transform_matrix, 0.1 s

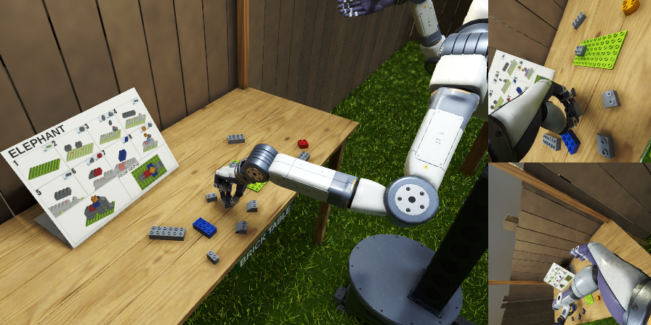R 498 -83 482, 16 98 7, 90 -12 -41, 96, tips 15 -12 123, 21 106 124, 4 106 125, -13 107 122, -28 104 102. L 448 584 61, 11 27 -96, -93 38 0, 25, tips 15 -27 124, 24 -67 125, 6 -68 125, -10 -40 59, -21 -40 54. Base. Camera -49 1059 735, 53 -58 -62, -73 -68 0
right matrix: 0.394 0.904 0.165 0.498 -0.129 -0.123 0.984 -0.083 0.910 -0.409 0.068 0.482; gripper: 0.096; thumb: 0.015 -0.012 0.123; index: 0.021 0.106 0.124; middle: 0.004 0.106 0.125; ring: -0.013 0.107 0.122; little: -0.028 0.104 0.102
left matrix: -0.358 -0.927 0.113 0.448 -0.886 0.375 0.274 0.584 -0.296 -0.002 -0.955 0.061; gripper: 0.025; thumb: 0.015 -0.027 0.124; index: 0.024 -0.067 0.125; middle: 0.006 -0.068 0.125; ring: -0.010 -0.040 0.059; little: -0.021 -0.040 0.054
base: 0.000 0.000 0.000

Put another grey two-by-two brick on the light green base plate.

left matrix: -0.497 -0.854 0.155 0.459 -0.818 0.520 0.246 0.558 -0.291 -0.004 -0.957 0.067; gripper: 0.011; thumb: 0.018 -0.059 0.111; index: 0.022 -0.050 0.119; middle: 0.005 -0.051 0.118; ring: -0.010 -0.041 0.058; little: -0.021 -0.041 0.052
